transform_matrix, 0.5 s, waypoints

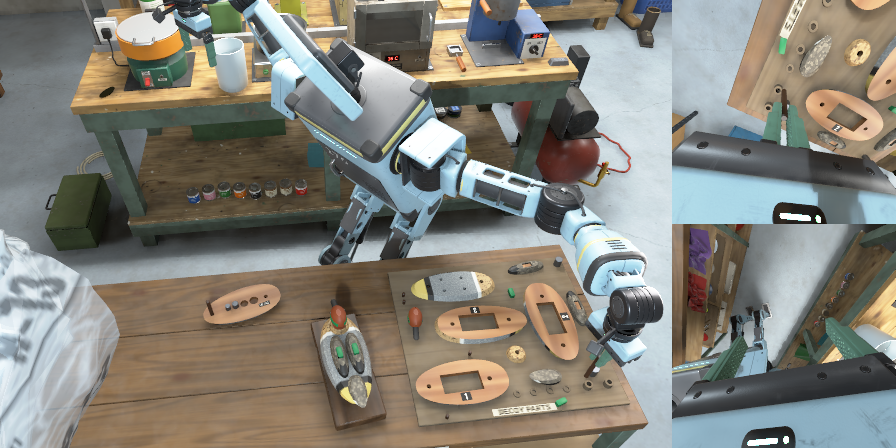R 308 -392 444, 0 0 -100, 0 -100 0, 110. L 158 829 138, 0 0 -100, -37 -93 0, 9. Base. Camera 965 854 1221, -46 -49 -74, -72 69 -1
right matrix: 1.000 0.002 -0.002 0.308 0.002 -1.000 0.000 -0.392 -0.002 0.000 -1.000 0.444; gripper: 0.110
left matrix: 0.928 -0.373 -0.005 0.158 -0.373 -0.928 0.003 0.829 -0.006 -0.001 -1.000 0.138; gripper: 0.009
base: 0.000 0.000 0.000

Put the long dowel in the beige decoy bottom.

right matrix: 1.000 0.002 -0.001 0.308 0.002 -1.000 0.001 -0.392 -0.001 -0.001 -1.000 0.444
left matrix: 0.928 -0.373 -0.006 0.229 -0.373 -0.928 0.000 0.647 -0.005 0.002 -1.000 0.153; gripper: 0.000
